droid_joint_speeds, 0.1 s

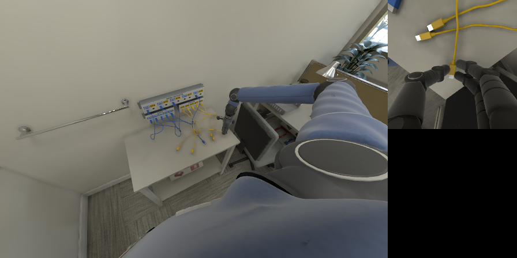R joints 58 71 -86 98 -65 -14 162, 603 -573 57, 0 0 -100, 67 -74 0, 10, tips 0 -16 176, 15 16 178, -15 15 178. Torso joints 891. Base. Head -27 51. Camera 123 -45 921, 56 -28 -78, -45 -89 0

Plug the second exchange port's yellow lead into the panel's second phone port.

[0.16, 0.07, 0.07, 0.18, -0.24, 0.04, 0.14, 1.00, 0.000, 0.000, 0.000, 0.000, 0.000, 0.000, 0.000, 0.000, 0.000, 0.009, 0.000, 0.000, 0.00, 0.00, 0.00]
